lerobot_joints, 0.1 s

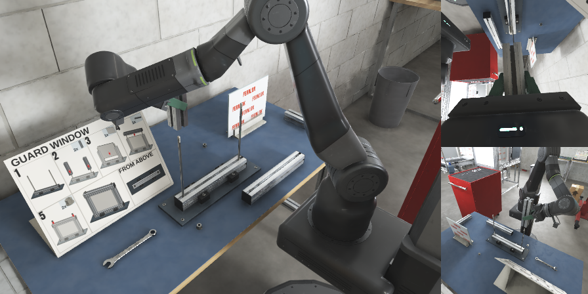R joints -45 38 74 -35 107 138, 486 183 1147, -1 -79 -62, 100 -2 0, 40. Torso joints 483. Base. Camera -149 688 1608, 55 -58 -60, -72 -69 1
{"j1.pos": -45.4, "j2.pos": 38.0, "j3.pos": 74.1, "j4.pos": -34.7, "j5.pos": 107.1, "j6.pos": 138.0, "grip.pos": 36, "t1.pos": 483.2, "forward.pos": 0.0, "left.pos": 0.0, "turn_left.pos": 0.0}

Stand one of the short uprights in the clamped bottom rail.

{"j1.pos": -45.5, "j2.pos": 38.9, "j3.pos": 74.5, "j4.pos": -34.4, "j5.pos": 106.1, "j6.pos": 138.8, "grip.pos": 27, "t1.pos": 483.3, "forward.pos": 0.0, "left.pos": -0.1, "turn_left.pos": 0.0}
